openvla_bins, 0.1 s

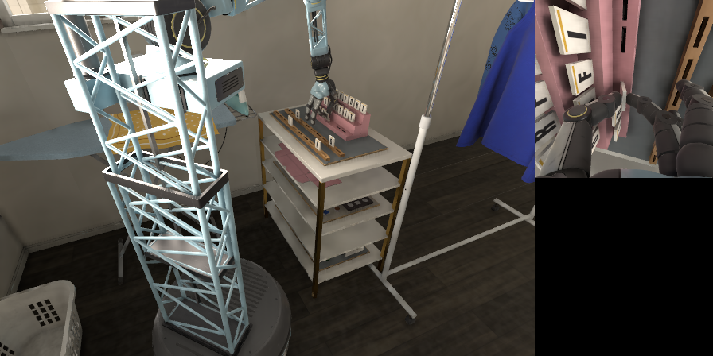R 298 -333 1563, 23 74 64, -90 41 -16, 2, tips 0 -14 176, 30 94 176, 0 12 178, -30 95 177. Base. Camera 709, -4 -82 -57

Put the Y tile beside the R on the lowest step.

127 127 128 128 128 128 6 128 127 128 128 128 128 128 128 128 128 128 128 128 128 128
